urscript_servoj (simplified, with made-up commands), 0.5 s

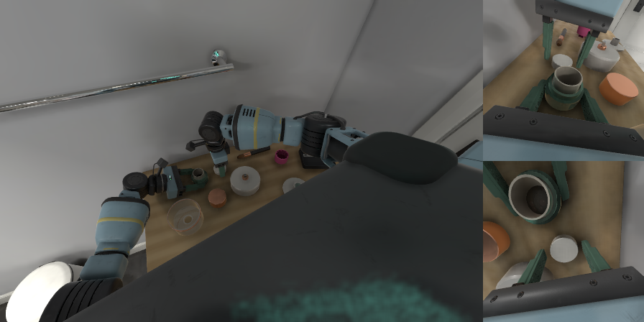R joints 80 28 -77 80 66 -85 -32, 531 -165 23, 0 0 -100, 99 -15 0, 66. L joints 55 -3 -27 48 82 -72 90, 529 -75 14, -7 -92 -39, -100 8 0, 61. Torso joints 470. Base. Head -30 52. Camera 137 -38 581, 53 -31 -79, -50 -86 0
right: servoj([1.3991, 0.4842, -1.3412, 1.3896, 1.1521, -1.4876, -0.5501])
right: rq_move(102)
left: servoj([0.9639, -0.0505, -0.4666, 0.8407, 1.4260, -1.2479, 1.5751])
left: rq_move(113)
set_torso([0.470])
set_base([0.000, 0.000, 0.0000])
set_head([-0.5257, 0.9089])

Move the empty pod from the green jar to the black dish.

right: servoj([1.4697, 0.3583, -1.3238, 1.4020, 1.1683, -1.5906, -0.5020])
right: rq_move(126)
left: servoj([0.9642, -0.0512, -0.4665, 0.8392, 1.4260, -1.2473, 1.5740])
left: rq_move(136)
set_base([0.000, 0.000, -0.0001])
